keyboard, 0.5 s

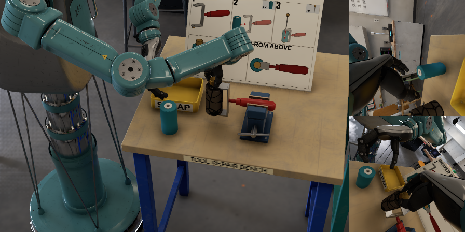R 63 1077 1270, 1 100 1, -38 0 92, 18, tips 16 30 124, 24 63 126, 6 63 125. L -69 1093 1269, 62 72 -32, 46 0 89, 66, tips 15 -7 125, 21 -87 126, 4 -88 125. Base. Camera 1245, -3 69 72, 100 5 0

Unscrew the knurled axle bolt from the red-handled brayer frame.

R> a1 r2 e12 z5 thumb 2 -19 5 index 2 13 4 middle 0 10 3
